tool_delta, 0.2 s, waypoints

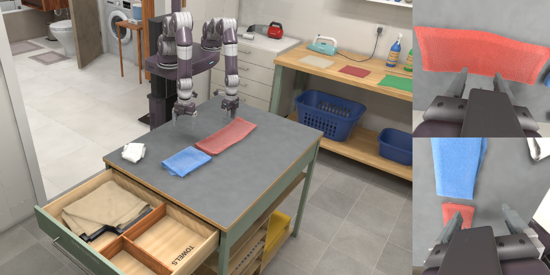R -70 919 1604, 0 100 0, -94 0 34, 92. L 165 962 1765, 1 100 1, -65 1 -76, 61. Base. Camera 1911, 2 52 85, 100 -4 0

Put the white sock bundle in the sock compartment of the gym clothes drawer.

R502501500500500500500 L502505501499500497500
